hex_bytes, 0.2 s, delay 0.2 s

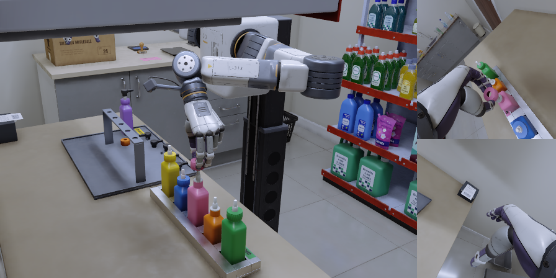R -498 315 1735, 0 100 0, -90 0 -43, 96, tips 15 -12 123, 21 106 124, 4 106 125, -13 107 122, -28 104 102. L -16 443 916, 1 100 -1, -40 2 91, 23, tips 15 -27 124, 24 -66 126, 6 -64 125, -10 -43 56, -22 -41 51. Base. Camera 640, 1 39 92, 100 -1 0

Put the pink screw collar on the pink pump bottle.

8008008008008008000008008008008008008008008008008008008008008008007F58038C7800800800E9F800800800800800800800800800800800800800800800800800800
